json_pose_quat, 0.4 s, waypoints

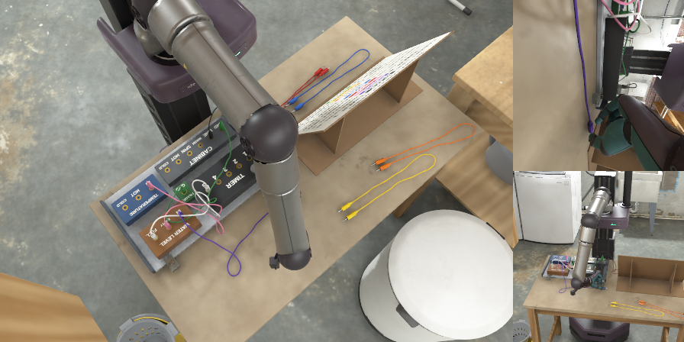R 396 57 9, -20 77 -60, -98 -21 6, 10, tips 15 29 124, 15 64 125, 6 44 74, -10 40 66, -22 39 59. Base. Camera 696 -234 1149, -33 21 -92, 63 77 -5
{"arm": {"position": [0.396, 0.057, 0.009], "rotation": [0.260, -0.687, 0.574, 0.363], "gripper": 0.010, "thumb": [0.015, 0.029, 0.124], "index": [0.015, 0.064, 0.125], "middle": [0.006, 0.044, 0.074], "ring": [-0.010, 0.040, 0.066], "little": [-0.022, 0.039, 0.059]}, "base": [0.000, 0.000, 0.000]}

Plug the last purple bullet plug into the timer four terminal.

{"arm": {"position": [0.397, 0.056, -0.007], "rotation": [0.266, -0.685, 0.564, 0.377], "thumb": [0.016, 0.029, 0.125], "index": [0.015, 0.065, 0.125]}}
